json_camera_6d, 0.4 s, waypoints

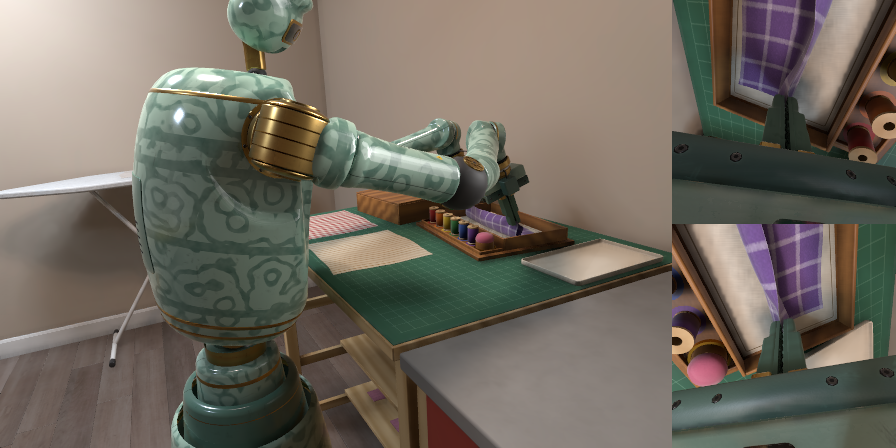R 420 -12 1108, 41 86 30, 88 -46 11, 2. L 370 -60 1312, 40 86 32, -88 45 -11, 2. Base. Camera 1164, -8 -96 -26
{"right": {"position": [0.420, -0.012, 1.108], "rotation": [-0.239, -0.218, 0.946, 0.878, -0.464, 0.114], "gripper": 0.002}, "left": {"position": [0.370, -0.060, 1.312], "rotation": [0.234, 0.238, -0.943, -0.885, 0.454, -0.105], "gripper": 0.002}, "base": [0.000, 0.000, 0.000]}

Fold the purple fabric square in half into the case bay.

{"right": {"position": [0.404, 0.009, 1.109], "rotation": [-0.239, -0.222, 0.945, 0.899, -0.419, 0.129], "gripper": 0.000}, "left": {"position": [0.354, -0.040, 1.314], "rotation": [0.235, 0.237, -0.943, -0.904, 0.409, -0.123], "gripper": 0.000}, "base": [0.000, 0.000, 0.000]}
